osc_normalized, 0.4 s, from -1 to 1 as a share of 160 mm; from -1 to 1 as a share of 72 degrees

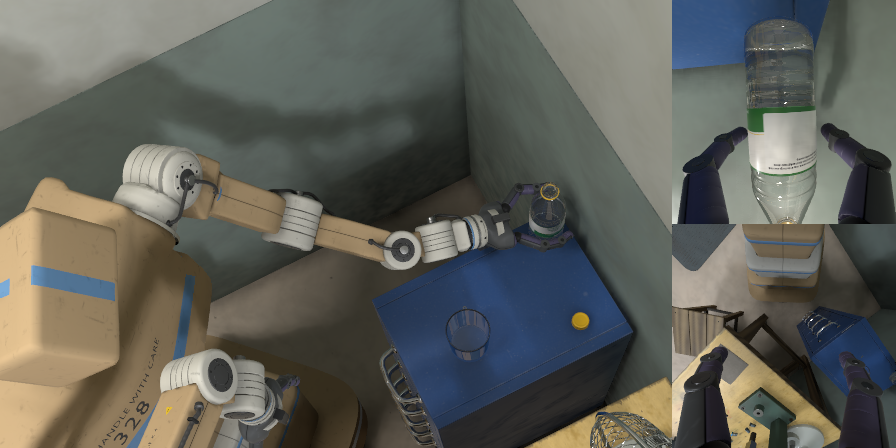R 283 12 338, 0 0 -100, 0 100 0, 126, tips 0 -74 146, 0 74 147. L 567 570 95, 76 60 -27, -62 79 0, 86, tips 0 52 146, 0 -51 146. Camera 685 -157 1810, -27 31 -91, 93 34 -15

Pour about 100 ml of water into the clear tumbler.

[0.000, 0.000, 0.000, 0.000, 0.000, 0.000, -1.00, 0.000, 0.000, 0.000, 0.000, 0.000, 0.000, 0.007, -0.008, -0.003, 0.000, 0.000, 0.000, -0.14, 0.000, -0.048, -0.003, 0.000, 0.055, 0.001]
